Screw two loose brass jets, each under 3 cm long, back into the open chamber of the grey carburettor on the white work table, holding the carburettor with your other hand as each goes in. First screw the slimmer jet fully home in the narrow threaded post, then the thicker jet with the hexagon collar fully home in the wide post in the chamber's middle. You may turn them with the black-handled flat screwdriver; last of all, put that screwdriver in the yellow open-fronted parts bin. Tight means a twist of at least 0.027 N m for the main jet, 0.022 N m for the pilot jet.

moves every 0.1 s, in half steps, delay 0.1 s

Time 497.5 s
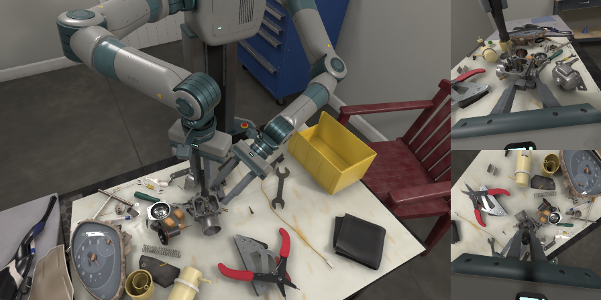C548 R487656362500600500407499538019e420586415 L495695378432552449440499580055e592652480

R506496504500406500500e510502497
R506496502500390500500
R506498502500382500500
R504496504500380500500e508508497
R506496504500380500500
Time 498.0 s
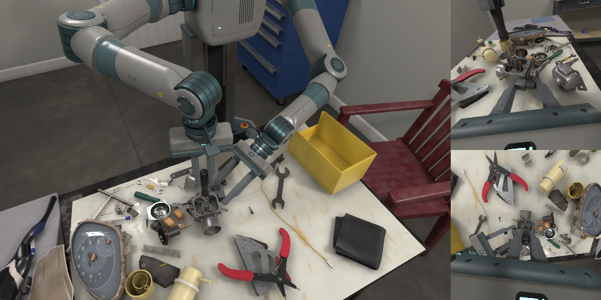C548 R488656362500600501406500467019e421587415 L495695378432552449440499580055e592652480

R504496506498378500500
R503498508498378500500e506506496
R504498506500378500500e502506500
R501496508500378500500
R502496506500378500500
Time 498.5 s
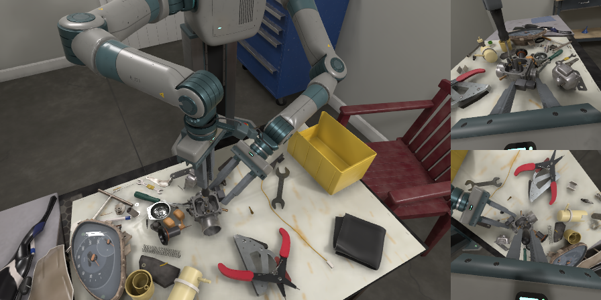C548 R489656363500600500468500405019e421587415 L495695378432552449440499580055e592652480

R499498508500378500500e504504498
R502498506500378500500
R499496508498378500500
R499496508498378500500
R497496508498378500500e500508498
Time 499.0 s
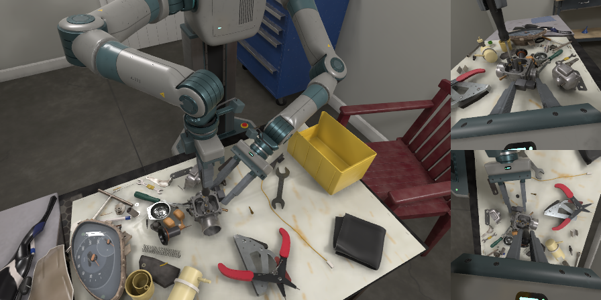C548 R489656364499600500555501416019e420589415 L495695378432552449440499580055e592652480

R498498506500386500500e500504500
R498498506500420500500
R498500504500458500500
hold
R500500502500496500500
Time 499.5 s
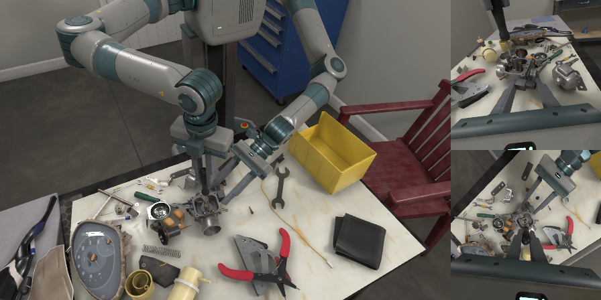C548 R488656364500600500593500464019e419589415 L495695378432552449440499580055e592652480

R502498502
R504498502
R506498500
hold
hold
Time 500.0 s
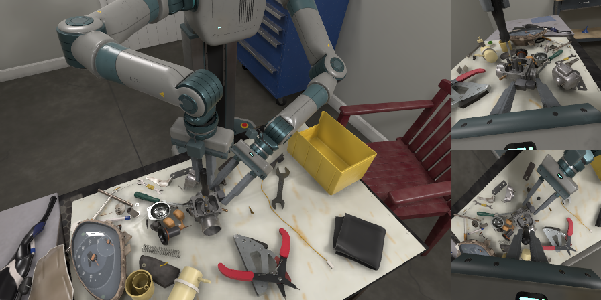C548 R488656364499600501594501465019e420589415 L495695378432552449440499580055e592652480

R502498502
R500498504
hold
R498498504
R498496504
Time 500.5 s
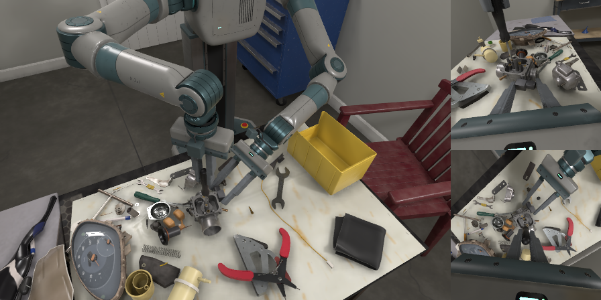C548 R488656364499600500594501465019e420589415 L495695378432552449440499580055e592652481

R498496504
R498496504
hold
R502498502
R502500502500500502500
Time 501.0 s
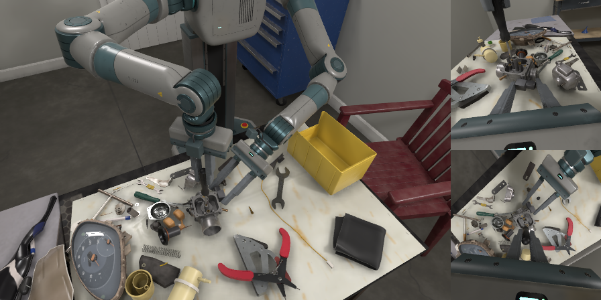C548 R488656364500600500594500465019e419589415 L495695378432552449440499580055e592652480

L502498502
R502500504
hold
hold
R502498502500516500500
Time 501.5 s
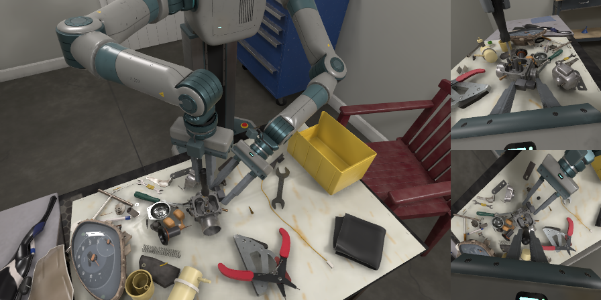C548 R488657364499600500594500465019e419589415 L495695378431552449440499580055e592652480

R502498500502536500500
R504498502500570500500
R504498500500600500500e514498495
R504498498500620500500
R504498498500628500500
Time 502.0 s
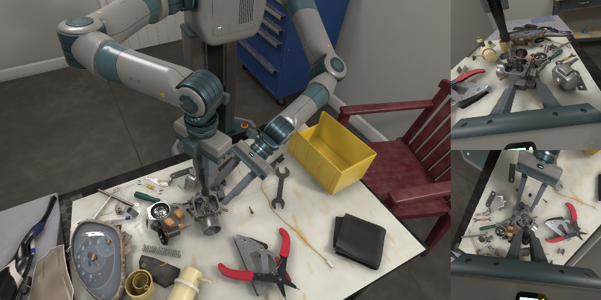C548 R488657364499600500563501423019e420589415 L495695378431552449440499580055e592652480

R504498496500630500500e512496497
R502498498498630500500
R502498498498630500500
R500498498498630500500e506494498
R500498496498630500500
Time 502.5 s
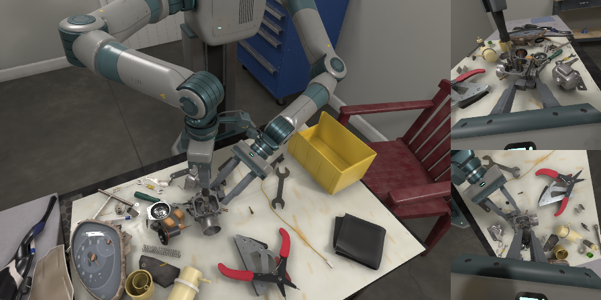C548 R489657363499600501473500404019e421588415 L495695378431552449440499580055e592652480

R500498496498630500500
R496498498498630500500e504498498
R498498500498630502500
R496498500498630502500e504494500
R496498500500630502500
